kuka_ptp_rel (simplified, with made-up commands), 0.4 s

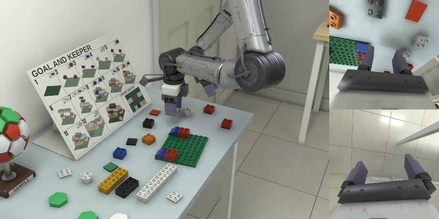R joints -48 1 3 86 25 -66 1, -101 -195 684, -37 36 -85, 37 90 22, 94. L joints -14 35 -53 119 8 -83 30, 150 154 818, 0 0 -100, -49 -87 0, 48. Torso joints 522. Base. Camera 393 1302 1492, -16 -85 -50, -98 19 -1

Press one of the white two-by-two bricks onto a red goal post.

R: PTP_REL {A1 0.08, A2 -0.03, A3 -0.03, A4 -0.14, A5 -0.02, A6 0.07, A7 -0.01}
L: PTP_REL {A1 0.53, A2 -10.36, A3 -4.52, A4 -5.50, A5 -6.94, A6 -3.30, A7 2.54}
